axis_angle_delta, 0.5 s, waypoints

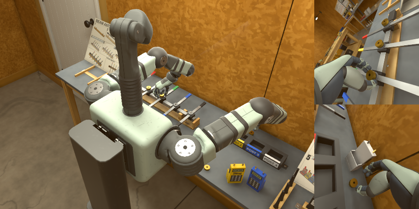R 645 -198 64, -6 8 -99, 76 65 1, 35, tips 12 15 104, 20 63 105, 6 63 105, -9 34 55. L 496 282 91, -1 1 -100, 82 -58 -1, 29, tips 12 -18 104, 20 -59 106, 5 -61 105, -9 -34 55. Base. Camera -374 -527 1031, 55 53 -65, 69 -73 -2

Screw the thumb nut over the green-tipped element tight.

right position: 0.0 0.0 0.0; gripper: 3.5; thumb: 0.0 0.0 0.0; index: 0.0 0.0 0.0; middle: 0.0 0.0 0.0; ring: 0.0 0.0 0.0
left position: 0.1 -0.2 0.0; rotation: -0.03 -0.03 1.00 7.3; gripper: 0.3; thumb: 0.3 -2.7 -0.9; index: -0.2 1.6 -0.5; middle: 0.0 1.6 -0.5; ring: 0.0 0.0 -0.2
base: 0.0 0.0 0.0
